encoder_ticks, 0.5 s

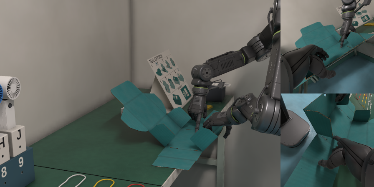R joints 36 43 -67 96 60 -65 -37, 413 -177 817, -5 -37 -93, 11 92 -37, 45, tips 19 18 105, 23 121 80, 4 30 61, -8 28 56, -17 28 52. L joints 1 41 -68 122 -33 -49 90, 306 25 852, 18 -40 -90, -96 12 -25, 45, tips 12 -11 104, 17 -69 105, 3 -68 105, -10 -69 102, -23 -70 92. Torso joints 830. Base. Camera -2 1522 1369, 36 -90 -24, -93 -37 -1
2454,2538,1288,3136,2734,1311,1623,45,19,18,105,23,121,80,4,30,61,-8,28,56,-17,28,52,2060,2509,1271,3440,1676,1490,3072,45,12,-11,104,17,-69,105,3,-68,105,-10,-69,102,-23,-70,92,830,0,0,2048

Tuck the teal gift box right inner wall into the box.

2456,2534,1284,3131,2724,1305,1627,41,19,19,105,22,114,88,4,30,61,-8,27,57,-16,28,53,2083,2511,1272,3449,1730,1476,3050,28,13,-19,104,18,-60,105,3,-58,105,-10,-59,102,-23,-60,92,829,0,0,2048
